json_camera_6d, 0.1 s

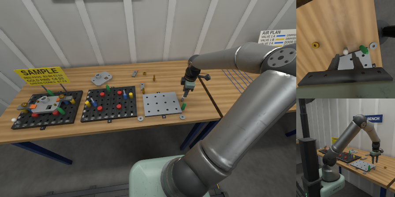R 237 -38 766, 0 63 78, -15 77 -62, 40. Base. Camera 666, 0 -63 -78
{"arm": {"position": [0.237, -0.038, 0.766], "rotation": [0.989, 0.115, -0.089, -0.145, 0.769, -0.622], "gripper": 0.040}, "base": [0.000, 0.000, 0.000]}

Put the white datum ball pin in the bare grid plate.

{"arm": {"position": [0.237, -0.032, 0.774], "rotation": [0.989, 0.113, -0.093, -0.146, 0.771, -0.620], "gripper": 0.040}, "base": [0.000, 0.000, 0.000]}
